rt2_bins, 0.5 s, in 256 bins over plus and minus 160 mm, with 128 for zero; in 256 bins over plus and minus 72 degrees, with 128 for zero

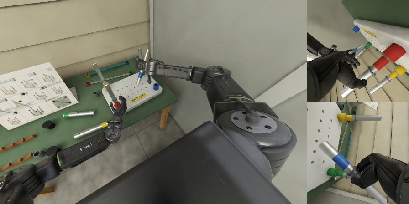R 675 -263 202, 60 -49 -63, 70 70 12, 19, tips 13 23 104, 16 54 105, 3 54 105, -10 53 102, -23 49 92. L 520 -14 159, 99 13 3, -13 99 2, 42, tips 13 -12 104, 18 -67 105, 4 -67 105, -10 -67 102, -23 -68 92. Base. Camera 117 -36 651, 49 -28 -82, -49 -87 0

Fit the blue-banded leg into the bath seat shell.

0 98 100 138 96 112 129 242 128 128 128 128 128 128 128 128 128 128 128 128 128 128 128 121 127 137 128 128 128 120 128 128 128 128 128 128 128 128 128 128 128 128 128 128 128 128 128 128
